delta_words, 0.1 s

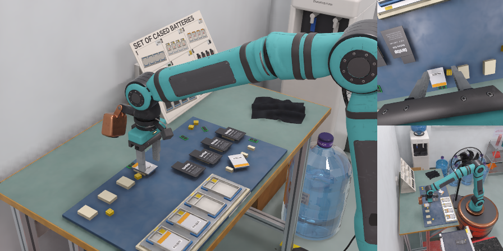R -109 796 1083, 0 100 -1, -57 -1 -83, 53. Camera 863, 0 53 85, 100 0 0

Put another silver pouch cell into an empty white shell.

R left 17 down 5 away 29 tipaway 0
